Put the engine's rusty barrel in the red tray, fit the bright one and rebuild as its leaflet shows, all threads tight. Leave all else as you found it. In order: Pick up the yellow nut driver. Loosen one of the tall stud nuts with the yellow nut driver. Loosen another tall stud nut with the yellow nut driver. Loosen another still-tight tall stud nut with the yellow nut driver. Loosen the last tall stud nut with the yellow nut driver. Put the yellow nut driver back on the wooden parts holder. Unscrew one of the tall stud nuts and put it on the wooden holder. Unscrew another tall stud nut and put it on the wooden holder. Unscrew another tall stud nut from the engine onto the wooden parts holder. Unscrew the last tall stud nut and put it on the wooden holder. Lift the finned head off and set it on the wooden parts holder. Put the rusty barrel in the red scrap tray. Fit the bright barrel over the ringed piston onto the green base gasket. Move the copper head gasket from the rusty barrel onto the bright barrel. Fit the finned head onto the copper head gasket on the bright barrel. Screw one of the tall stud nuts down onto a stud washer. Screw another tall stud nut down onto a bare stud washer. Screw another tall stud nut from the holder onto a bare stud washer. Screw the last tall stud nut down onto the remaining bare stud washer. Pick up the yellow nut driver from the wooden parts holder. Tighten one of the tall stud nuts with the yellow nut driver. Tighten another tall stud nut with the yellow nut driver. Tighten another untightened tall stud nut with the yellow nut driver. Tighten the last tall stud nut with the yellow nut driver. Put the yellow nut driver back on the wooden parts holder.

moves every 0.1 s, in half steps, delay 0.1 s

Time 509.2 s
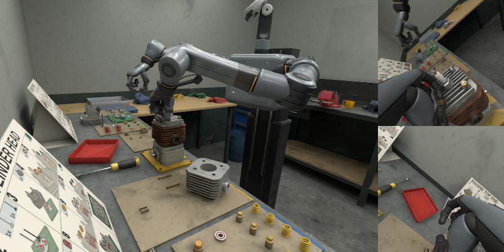C517 R436534495500600500417500444009t517528607i526564609m506543574r487540567e490482594 L475550428499600500550500414000t518464608i525439609m506456575r487460567e572517399

R502498500 L500498500500498500500
L500498502500496500500t500501499i500501499
L500500500500484500500t501498498i500505498m500500498r500500499
R500500502 L502500500500450498500t501494496i499508496m500500497r500500497
R500500502 L502500498500416500500t501492496m500500497
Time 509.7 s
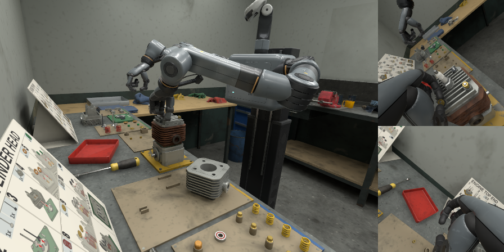C517 R436534495500600500417500444009t517528607i526564609m506543574r487540567e490482594 L475550428500600499565499424000t517463607i525441608m506456573r487460565e576517397

L506500496500404500500m500500497r500500497
L506498496500402500500m500500497r500500497
R500500498 L504500498500402500500i499507497m500500497r500500497
L504500498500402502500t502493497m500500497r500500497
L506500500500400502500i499508497m500500497r500500497
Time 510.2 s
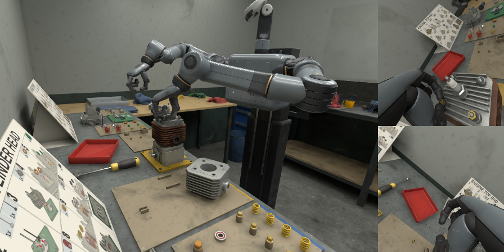C517 R436534495500600500417500444009t517528607i526564609m506543574r487540567e490482594 L476550427501600500600499506000t517460606i525442608m506456569r487460561e584518393

L506500501500400500500m500500497
L504500504498402500500t502494498i499507497m500500497r500499498
L502498506498414500500m500500497r500499498
R500500504 L500498506498450498500t502494498i499507497m500499498
R500500502 Lt503493497r500499499
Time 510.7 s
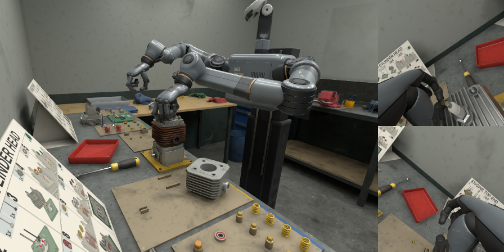C517 R436534495500600500417500444009t517528607i526564609m506543574r487540567e490482594 L478550427500600500567500574000t515458606i525445608m506456564r487459557e573520399

Li499507496
hold
L500500502500500500500
hold
Lt502495498i499507496r500499500
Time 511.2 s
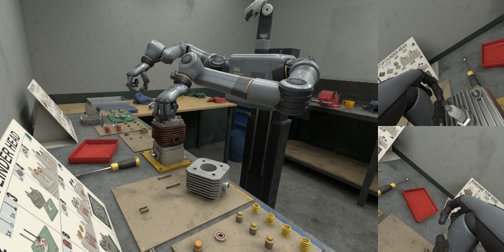C517 R436534495500600500417500444009t517528607i526564609m506543574r487540567e490482594 L478550426499600499566501575000t516455605i525446608m506455564r487458557e572520399

hold
hold
L499498508500506498500t502500500i500503498m500500502r500501502
L497498508502516498500t502509502i501496500m500501507r500501505
L497500508502548498500t502515504i501492501m500501507r500503507
L497500508500582498500t502515503i501492501m500500506r500502507
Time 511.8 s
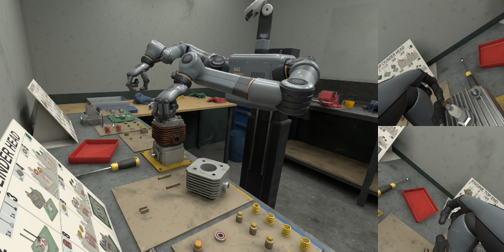C517 R436534495500600500417500444009t517528607i526564609m506543574r487540567e490482594 L477550427500600500578500563000t516462607i525443608m506456569r487459561e575520398

L496500504500598500500t502511502m500500505r500501505
L496502498500600500500t500505499m500500504r500500503e544486478
R500500498 L496500496500598500500t500500499
R500500498 L498498496502598500500
L496498498502598500500
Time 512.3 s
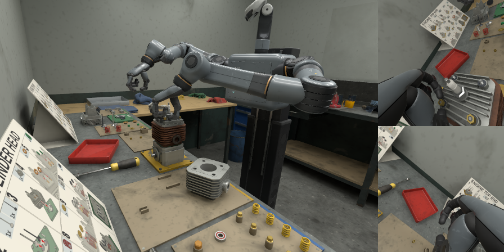C517 R436534495500600500417500444009t517528607i526564609m506543574r487540567e490482594 L476550427501600499597499477007t518471607i525438609m506456575r487460567e584517393

R500500500 L494498502502600500500
L496498504502600500500
L496498504502592500500
L498498504502558500500
L500498504502522500500
